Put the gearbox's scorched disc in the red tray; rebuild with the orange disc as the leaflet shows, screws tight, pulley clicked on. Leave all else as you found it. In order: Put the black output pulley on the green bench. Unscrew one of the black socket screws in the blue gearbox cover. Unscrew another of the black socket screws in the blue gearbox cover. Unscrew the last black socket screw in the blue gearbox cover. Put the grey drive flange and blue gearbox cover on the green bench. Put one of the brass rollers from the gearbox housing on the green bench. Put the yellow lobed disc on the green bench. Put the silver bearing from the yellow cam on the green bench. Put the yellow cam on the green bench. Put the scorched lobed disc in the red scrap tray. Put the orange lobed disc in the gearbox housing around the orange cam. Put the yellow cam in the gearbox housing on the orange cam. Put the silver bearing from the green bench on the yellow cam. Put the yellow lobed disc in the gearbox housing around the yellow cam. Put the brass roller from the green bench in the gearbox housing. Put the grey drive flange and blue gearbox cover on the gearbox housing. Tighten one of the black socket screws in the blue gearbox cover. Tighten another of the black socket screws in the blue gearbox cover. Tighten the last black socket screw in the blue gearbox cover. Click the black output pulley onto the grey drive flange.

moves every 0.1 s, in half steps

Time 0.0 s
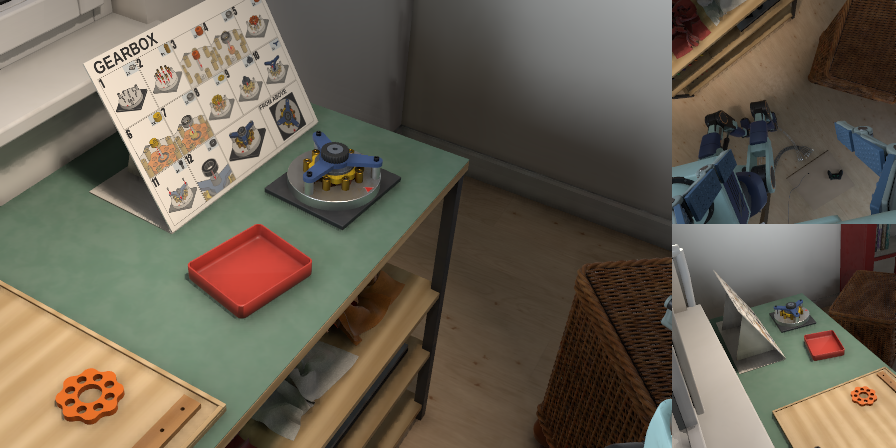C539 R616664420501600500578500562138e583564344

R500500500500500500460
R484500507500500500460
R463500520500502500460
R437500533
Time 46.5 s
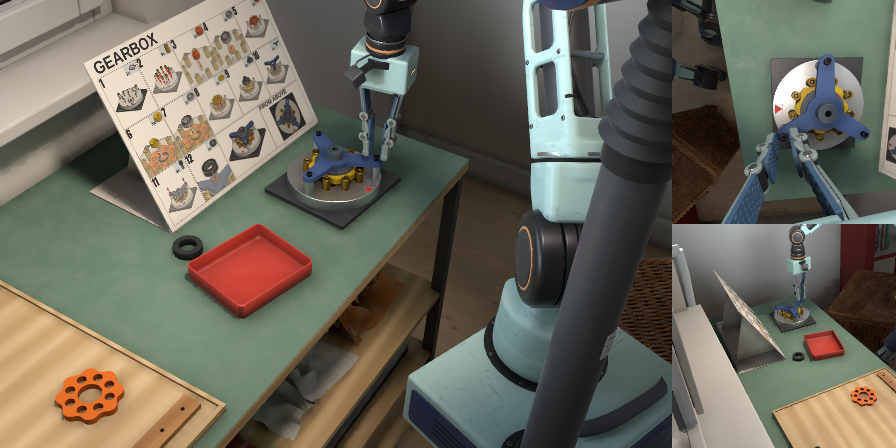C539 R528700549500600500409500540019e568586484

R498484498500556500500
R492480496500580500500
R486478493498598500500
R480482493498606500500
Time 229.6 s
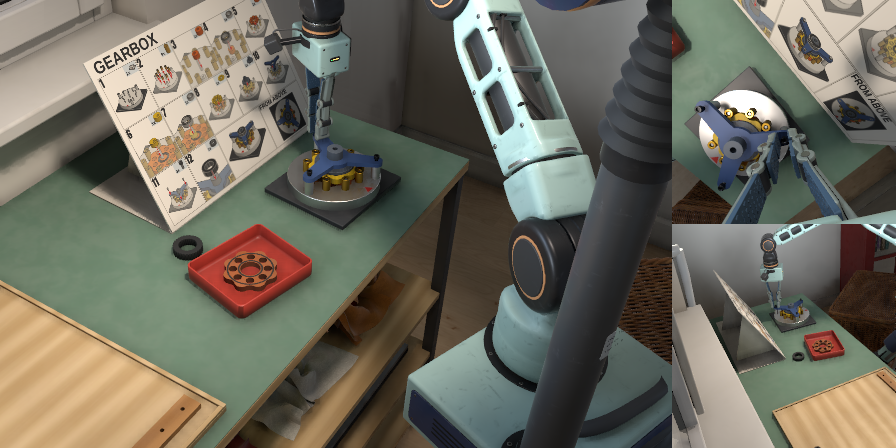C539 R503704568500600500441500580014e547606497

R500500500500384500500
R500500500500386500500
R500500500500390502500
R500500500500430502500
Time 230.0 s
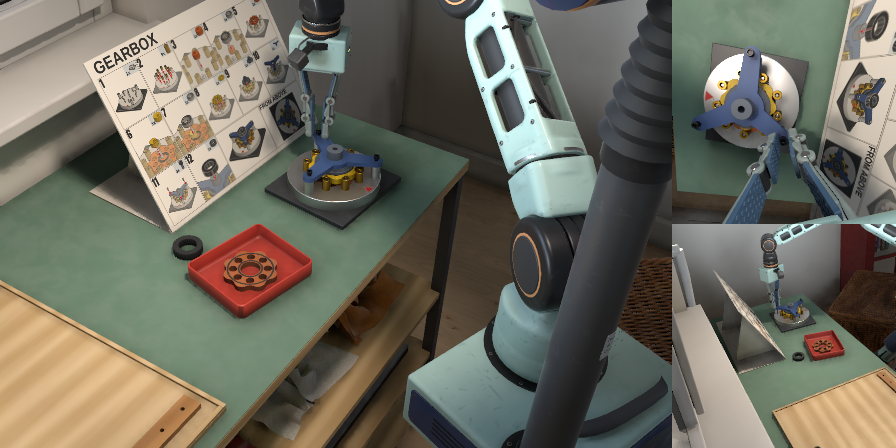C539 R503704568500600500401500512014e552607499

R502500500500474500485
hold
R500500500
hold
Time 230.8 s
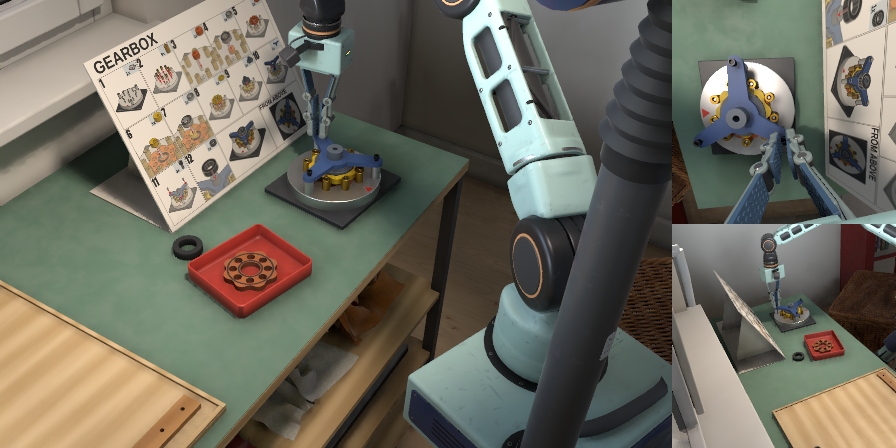C539 R503704568500600500413500549008e551607499

R500500500500614500500
R500500500500616500500
R500500500500616498500
R500500500500614498500
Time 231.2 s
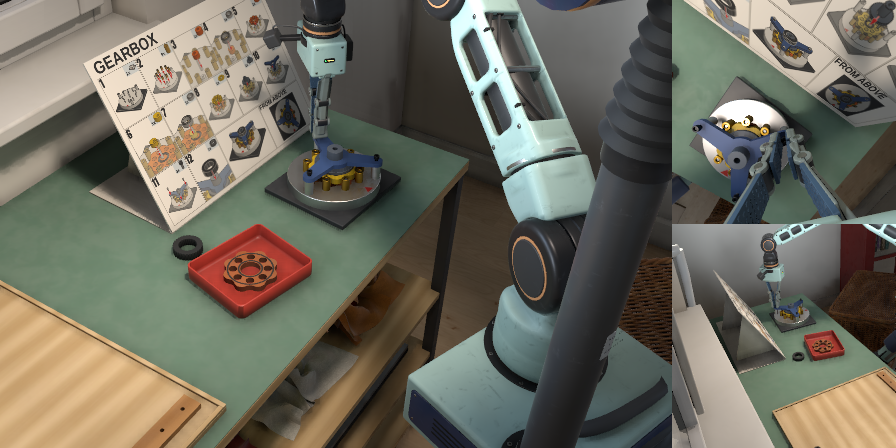C539 R503704568500600500482500598008e546605496

R500500500500616500500
R500500500500614500500
R500500500498614500500
R500500500498614500500
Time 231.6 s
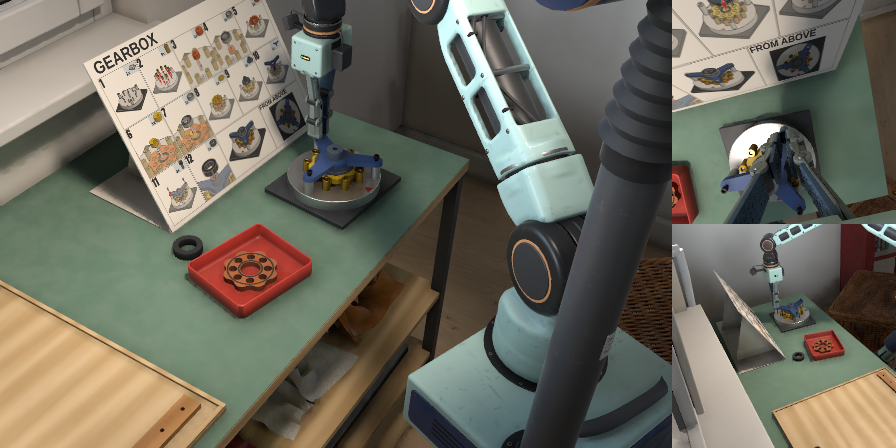C539 R503704568500600500564500577008e541604494

R500500500500616500500
R500500498500614498500
R500500498498616498500
R498500498498616500500
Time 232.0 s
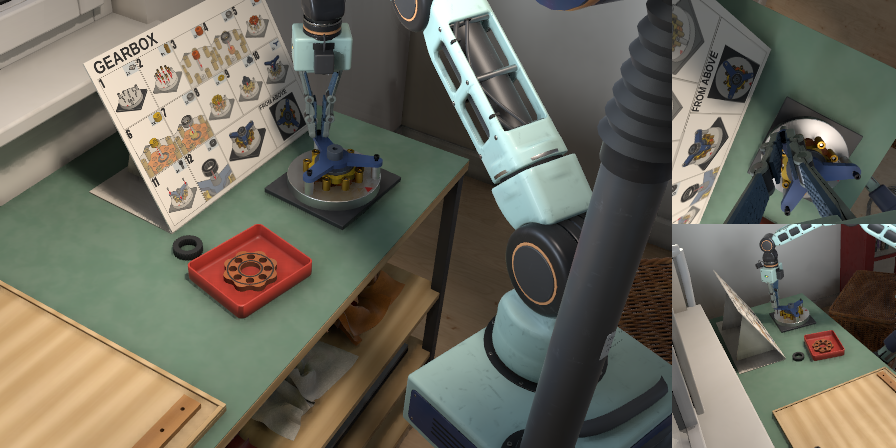C539 R504704568500600500600500501008e536605491

R498500498500614500500
R498500498500614500500
R498500500500614500500
R498500500498614500500
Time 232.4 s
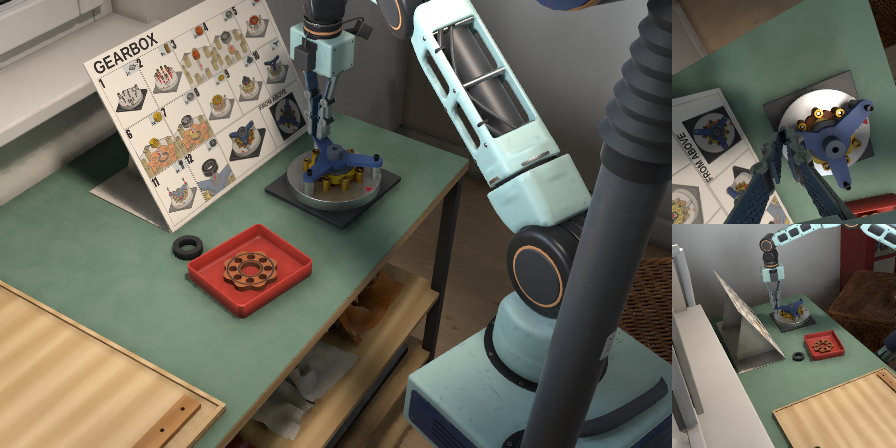C539 R504704568500600500565500424008e531605489

R498500500498616500500
R498500500500614500500
R498500500500616500500
R498500500500614500500
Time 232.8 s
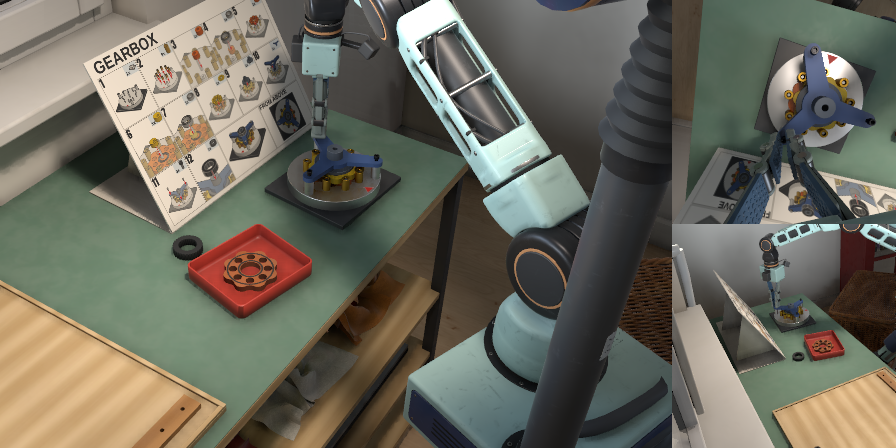C539 R504704568500600500483500402008e527607487

R498500500500608500500
R496500500500570500500
hold
R498500502500504500500
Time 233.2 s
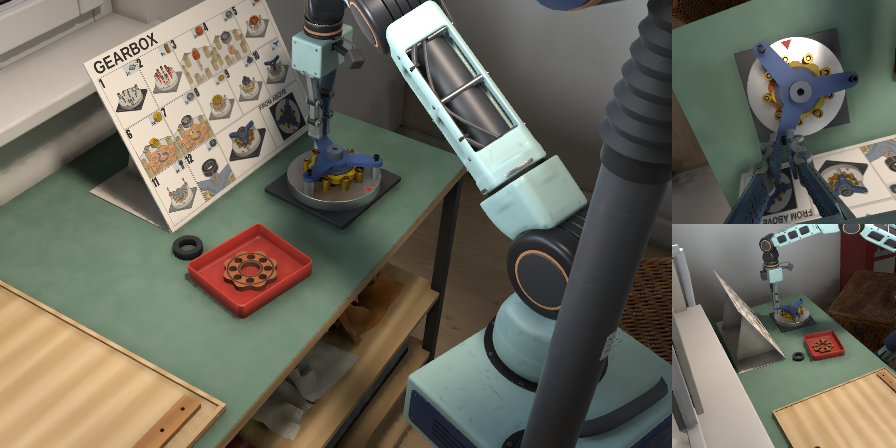C539 R504704568500600500444500417008e523608485

hold
R498500502500498500514
R498500502500498500506
hold
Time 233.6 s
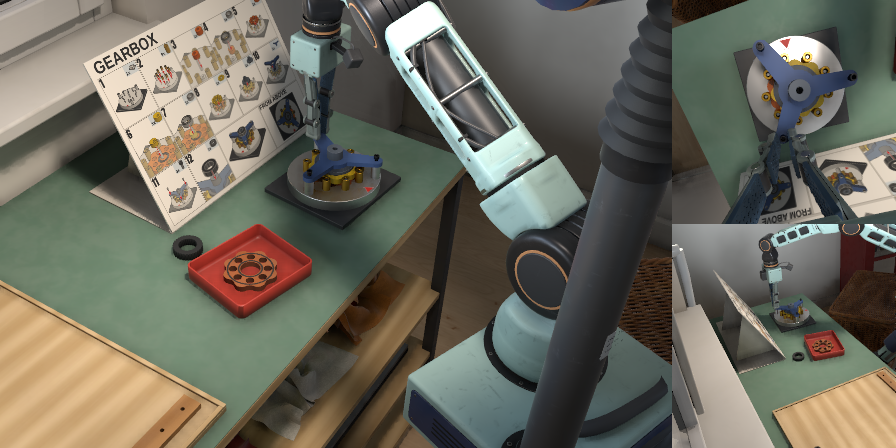C539 R503704568500600500444500417014e523609485

R502500500
R502500500500496500500
R500500500500460500500
R500500500502416500500
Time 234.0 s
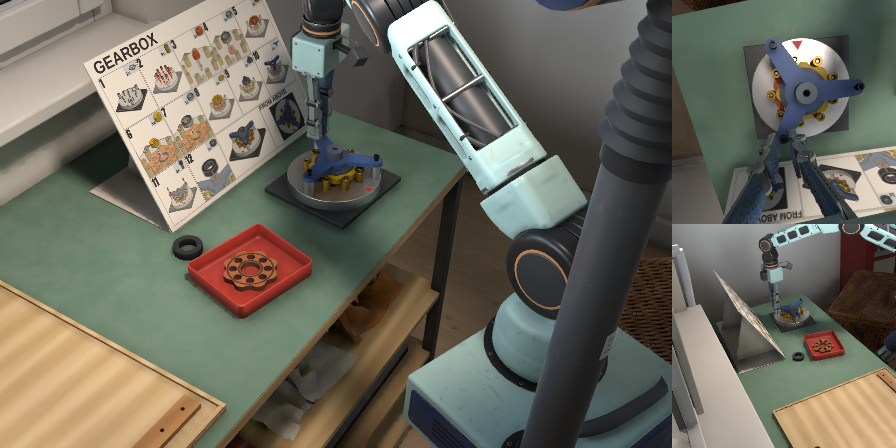C539 R503704568500600500463500407015e524608486

R500500500502392500500
R500500498500386500500
R500500502500384500500
R500500500500384500500
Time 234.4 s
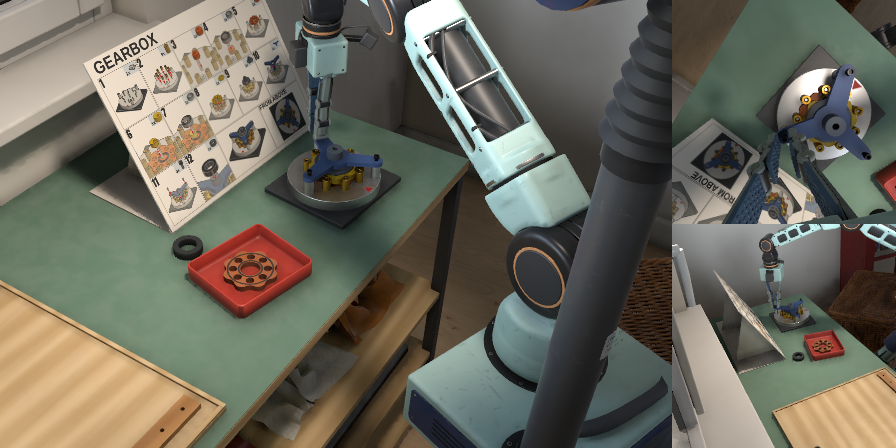C539 R503704568500600500536500407015e529606488

R500500500500384500500
R502500500500386500500
R500498500500388500500
R500498498500386502500
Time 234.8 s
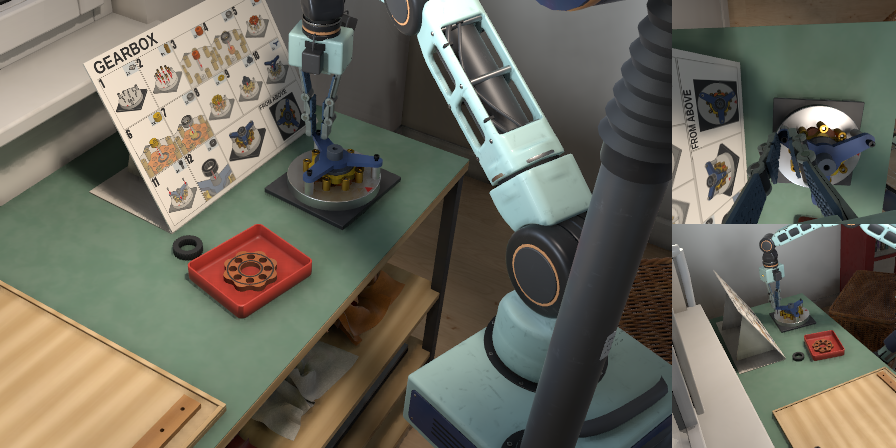C539 R503704568500600500598500478015e534605490

R500500500500386502500
R502500500500384500500
R500500500500386500500
R500500500500386500500
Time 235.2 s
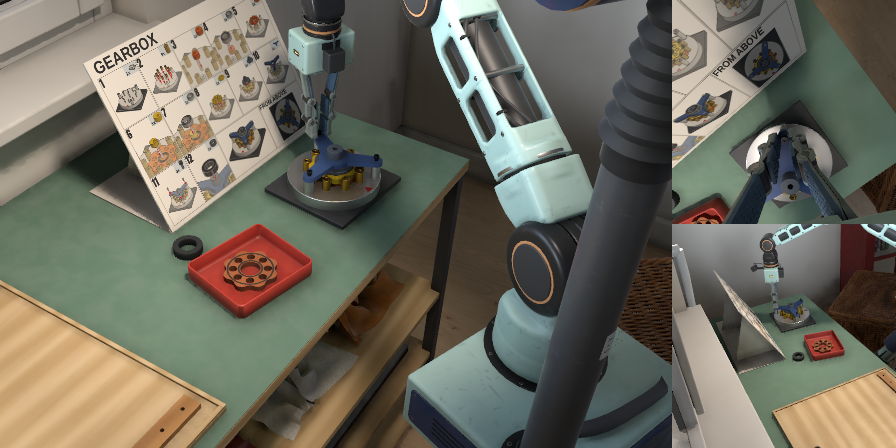C539 R503704568500600500579500561015e539604492

R500502500502386500500
R500502500502386500500
R500500500500386500500
R500500500500386500500
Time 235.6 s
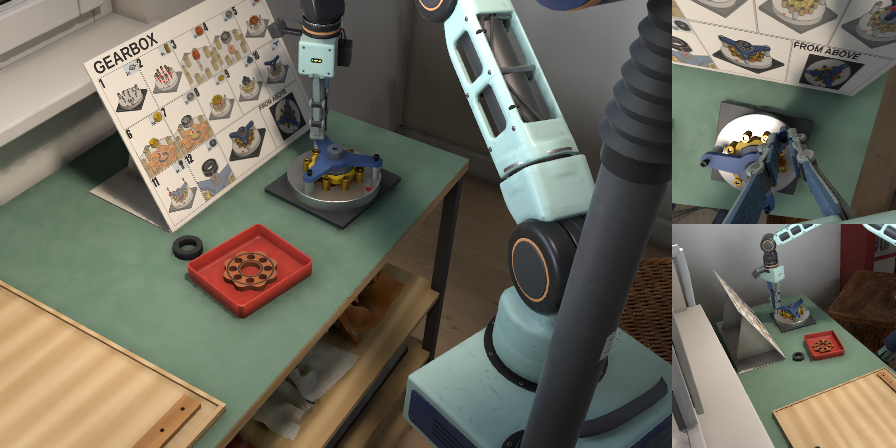C539 R503704568500600500504500600015e544605495

R500500500500386500500
R500498500500384500500
R500500500500386500500
R500500498500386500500
